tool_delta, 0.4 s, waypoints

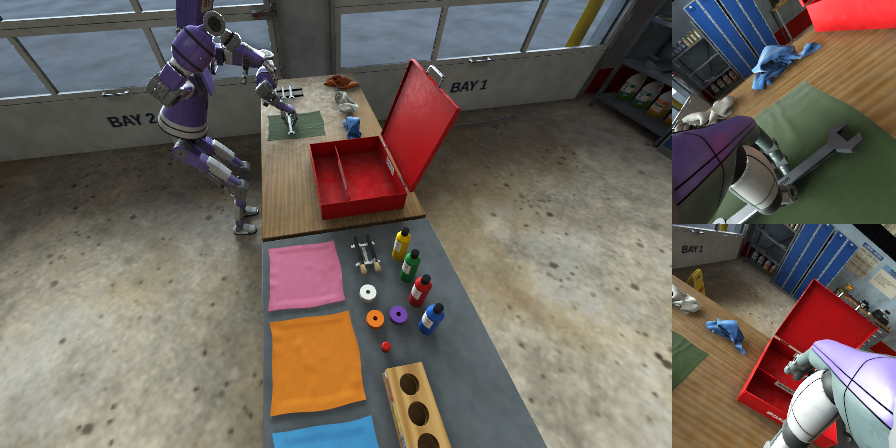R -304 469 1128, 0 100 0, 99 0 12, 96, tips 15 -12 123, 21 106 124, 4 106 125, -13 107 122. L -279 859 1477, 0 100 -1, -100 0 -10, 10, tips 16 -35 124, 21 -61 125, 4 -60 125, -12 -59 121. Base. Camera 1734, -1 76 64, 100 2 0

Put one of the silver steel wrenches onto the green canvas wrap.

R500500500 L500500500500500500507t499505500i500498500m500497500r500496500 B500500500
